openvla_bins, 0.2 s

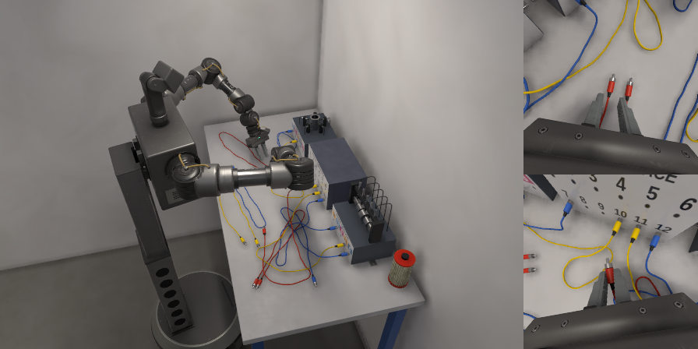R 146 56 1876, 34 42 84, 74 43 -52, 13. L 10 -93 2110, 34 88 34, -74 47 -47, 26. Base. Camera 1413, -4 -74 -67

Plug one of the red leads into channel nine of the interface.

137 120 146 130 150 148 0 128 128 128 128 128 128 60 128 128 128
